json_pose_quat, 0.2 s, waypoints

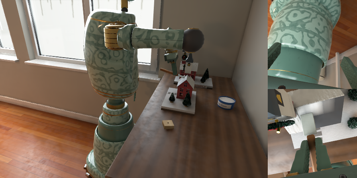R 366 -35 998, 24 -6 -97, -26 -97 0, 13. L 45 292 626, -1 -58 -82, 100 0 -1, 110. Base. Camera 203 -1008 1323, -7 91 -41, 100 9 1
{"right": {"position": [0.366, -0.035, 0.998], "rotation": [0.017, 0.984, -0.128, 0.124], "gripper": 0.013}, "left": {"position": [0.045, 0.292, 0.626], "rotation": [0.210, 0.675, 0.674, -0.217], "gripper": 0.110}, "base": [0.000, 0.000, 0.000]}

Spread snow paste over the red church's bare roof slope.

{"right": {"position": [0.364, -0.042, 0.996], "rotation": [0.016, 0.984, -0.127, 0.123], "gripper": 0.000}}
